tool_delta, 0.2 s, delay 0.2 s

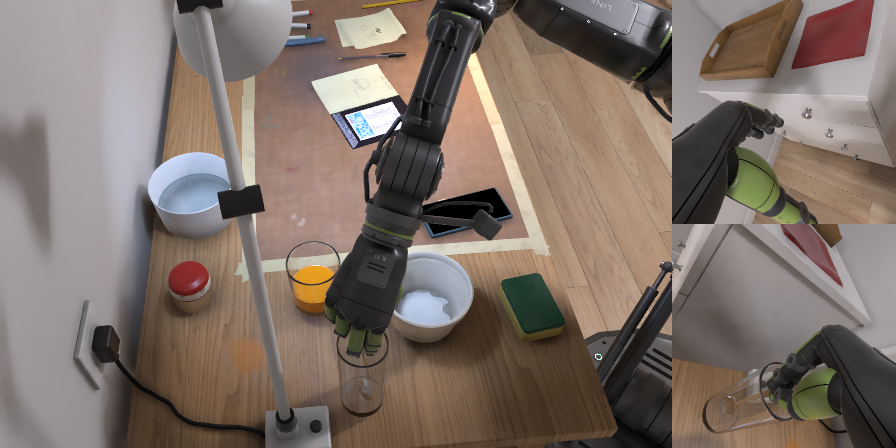R 18 696 394, -17 98 -10, -32 -15 -94, 0, tips 15 40 125, 23 48 125, 6 50 126, -10 43 56, -22 42 51. L 319 494 190, 0 100 0, 64 0 77, 96, tips 15 12 123, 21 -106 124, 4 -106 125, -13 -107 122, -28 -104 102. Camera 846, -2 76 64, 100 2 0

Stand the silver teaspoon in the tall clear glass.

R499501493500500500501t500499500i500501500m500501500r500500500l501499501 L500500500500500500500
